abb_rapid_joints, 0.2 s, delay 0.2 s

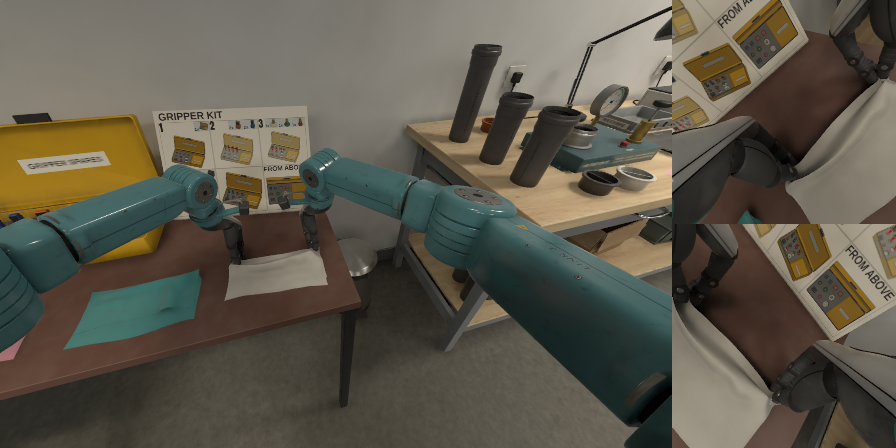R joints 87 8 -80 46 70 -74 33, 628 -79 24, -40 -1 -91, 91 11 -40, 0, tips 13 42 124, 22 50 125, 5 52 125. L joints 92 14 -94 52 83 -68 35, 626 107 25, -41 -1 -91, -91 10 40, 0, tips 15 -40 125, 22 -51 126, 5 -48 124. Torso joints 255. Base. Head -14 41. Camera 171 -21 497, 73 -19 -66, -25 -97 0
T_ROB_R: MoveAbsJ [86.6,7.7,-80.2,46.2,69.8,-74.2,32.9], vmax, fine, tool0;
T_ROB_R: g_MoveTo 0.0;
T_ROB_R: Set_thumb [13.4,42.4,124.0];
T_ROB_R: Set_index [21.7,49.9,125.5];
T_ROB_R: Set_middle [5.5,51.5,125.3];
T_ROB_L: MoveAbsJ [92.3,13.5,-94.5,51.7,82.9,-68.0,35.3], vmax, fine, tool0;
T_ROB_L: g_MoveTo 0.0;
T_ROB_L: Set_thumb [15.3,-40.0,125.0];
T_ROB_L: Set_index [21.5,-50.7,125.8];
T_ROB_L: Set_middle [4.6,-48.1,124.4];
Set_torso [254.6];
Set_base [0.0,0.0,0.0];
Set_head [-14.4,41.3];

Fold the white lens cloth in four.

T_ROB_R: MoveAbsJ [86.7,7.3,-80.0,45.3,69.9,-74.2,32.4], vmax, fine, tool0;
T_ROB_R: Set_thumb [16.4,48.4,120.0];
T_ROB_R: Set_index [20.7,49.9,122.5];
T_ROB_R: Set_middle [4.5,54.5,123.3];
T_ROB_L: MoveAbsJ [92.6,13.2,-94.5,51.2,82.7,-68.4,35.2], vmax, fine, tool0;
T_ROB_L: Set_thumb [16.3,-49.0,119.9];
T_ROB_L: Set_index [20.5,-48.7,122.8];
T_ROB_L: Set_middle [4.6,-54.1,123.4];
Set_head [-14.5,41.3];
